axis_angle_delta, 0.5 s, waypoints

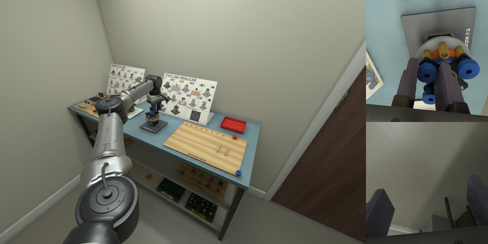R 377 -427 292, 0 0 -100, 0 -100 0, 94. L 85 889 132, 0 0 -100, -79 -61 0, 24. Base. Head 84 35. Camera 169 88 577, 9 82 -57, 99 -10 0

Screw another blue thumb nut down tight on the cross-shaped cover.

right position: 0.0 0.0 0.0
left position: 0.0 0.0 0.0; rotation: 0.00 0.00 -1.00 55.8; gripper: 3.9
base: 0.0 0.0 0.0
